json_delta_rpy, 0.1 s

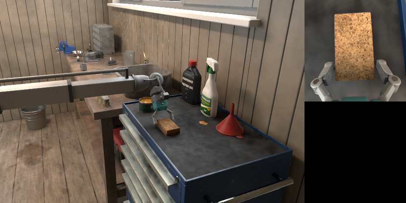R 221 963 18, 60 0 -80, 0 -100 0, 70. Camera 1136 520 541, -85 36 -38, 39 92 0

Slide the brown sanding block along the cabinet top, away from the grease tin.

{"arm": {"position": {"x": 6.1, "y": 0.6, "z": 0.0}}}
